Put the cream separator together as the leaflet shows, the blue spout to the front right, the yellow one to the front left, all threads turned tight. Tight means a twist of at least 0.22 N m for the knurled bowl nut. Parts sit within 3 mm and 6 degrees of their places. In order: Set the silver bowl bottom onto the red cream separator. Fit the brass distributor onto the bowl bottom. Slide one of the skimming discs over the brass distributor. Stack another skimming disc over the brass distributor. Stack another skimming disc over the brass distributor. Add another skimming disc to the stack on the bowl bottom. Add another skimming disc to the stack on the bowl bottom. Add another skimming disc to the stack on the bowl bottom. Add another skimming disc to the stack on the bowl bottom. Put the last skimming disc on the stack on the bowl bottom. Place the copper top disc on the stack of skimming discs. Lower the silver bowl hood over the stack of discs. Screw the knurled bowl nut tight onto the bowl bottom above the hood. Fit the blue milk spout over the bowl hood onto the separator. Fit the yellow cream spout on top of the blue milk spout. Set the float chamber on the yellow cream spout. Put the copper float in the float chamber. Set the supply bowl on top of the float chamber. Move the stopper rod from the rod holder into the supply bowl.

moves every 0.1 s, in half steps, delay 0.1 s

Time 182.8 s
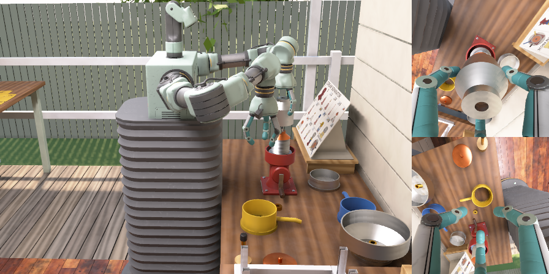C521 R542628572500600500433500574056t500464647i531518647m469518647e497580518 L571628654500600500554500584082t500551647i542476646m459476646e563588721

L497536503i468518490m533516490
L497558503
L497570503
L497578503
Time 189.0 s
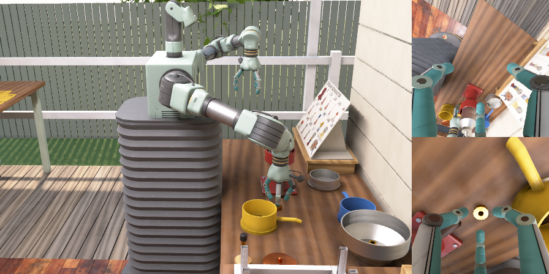C521 R564705610500600500405500469052t500466647i530517647m471517647e540614551 L547628738500600500554500584108t500562647i554469647m446469647e512590794

hold
hold
hold
R497512497t500505500i496498500m505498500
R497526497
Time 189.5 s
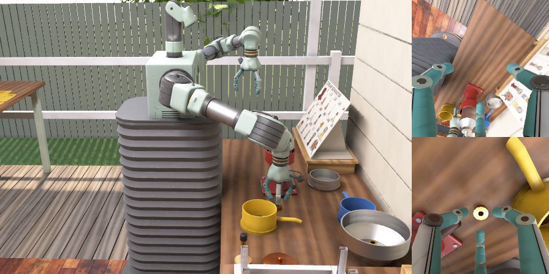C521 R564705610500600500405500469052t500466647i529517647m471517647e540614551 L547628737500600500554500584108t500562647i554469647m446469647e512590794

R497538497t500505500i496498500m505497500
R498536499t500505500i496498500m504497500
R498524499t500505500i496498500m504497500
Rt500505500i496498500m505497500
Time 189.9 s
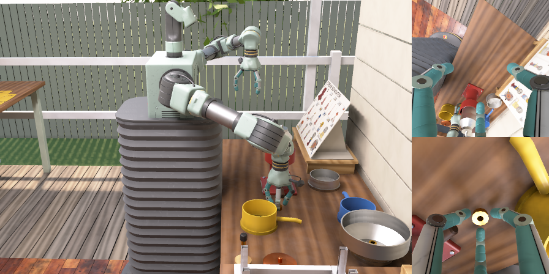C521 R564710609500600500405500469039t500473647i525514647m476514647e540618552 L547628737500600500554500584108t500562647i554469647m446469647e512590794

Rt500505500i496498500m505497500
Rt500505500i496498500m505497500
Rt500500499i496498500m501500500
Rt500499499i496497500
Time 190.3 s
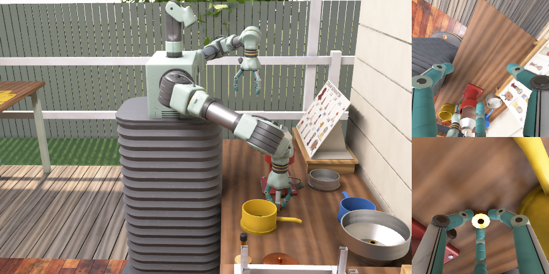C521 R564711609500600500405500469030t500478647i521512647m480511647e540618552 L547628737500600500554500584108t500562647i554469647m446469647e512590794

Rt500505498i496498498m506496497
Rt500512496i490494495m513492494
Rt500514495i488493493m516491492
Rt500512496i487493494m515491493
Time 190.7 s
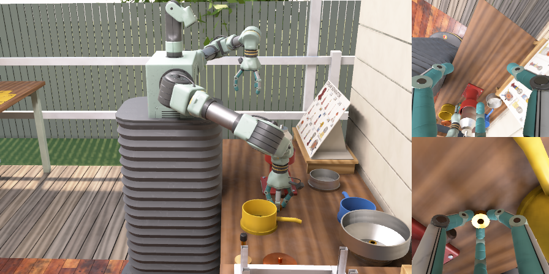C521 R564712609500600500405500469028t500479646i519511646m481511647e540618552 L547628737500600500554500584108t500562647i554469647m446469647e512590794

hold
Rm514490493
R498488499e506488502
R498470499
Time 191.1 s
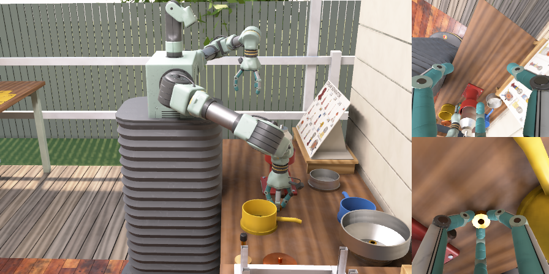C521 R564711609500600500405500469027t500479647i519511646m481511647e540618552 L547628737500600500554500584108t500562647i554469647m446469647e512590794

R500446500500494500500
R498424499500486500500
R497410501500474500500t500512495i487492493m515490492
R497404501500464500500t500513494i485491492m517489491
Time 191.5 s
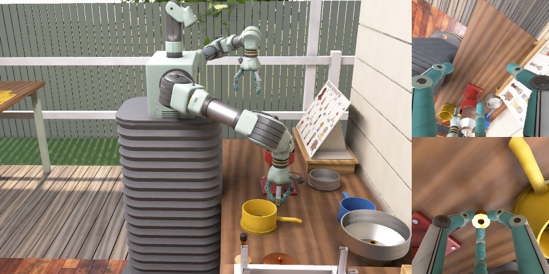C521 R564703609500600500407500464027t500479647i519511646m481511647e541610551 L547628737500600500554500584108t500562647i554469647m446469647e512590794

R498406504500456500500t500515494i483490491m519488490
R499406506500454500500t500515493i482490491m520487489
R499406508500454500500
R501406509500454500500
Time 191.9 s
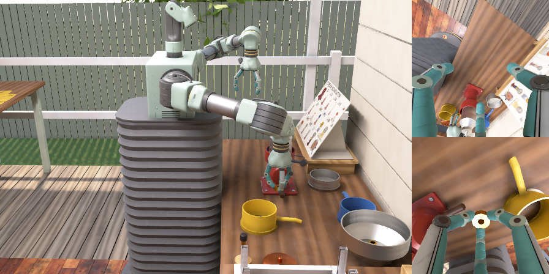C521 R564687610500600500418500442027t500479646i519511646m481511647e542598550 L547628737500600500554500584108t500562647i554469647m446469647e512590794

R500406511500452500500
R501406513500452500500
R499408517500452500500
R500408520499454502500
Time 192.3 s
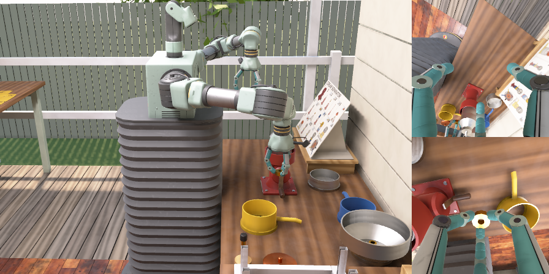C521 R564671612501600500437500422027t500479646i519511646m481511647e541586550 L547628737500600500554500584108t500562647i554469647m446469647e512590794

R502410525499454502500
R503410529500452500500
R503412534500452500500i482488490m520492490
R503416538500452500500
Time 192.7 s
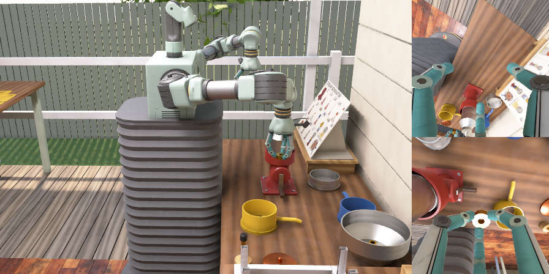C521 R565656617500600500461500408026t500480646i519512646m481508646e542576554 L547628737500600500554500584108t500562647i554469647m446469647e512590794

R505420545500454500500e509442545
R508426553500454500500e512446553
R508432562500454500500
R510442569500452500500
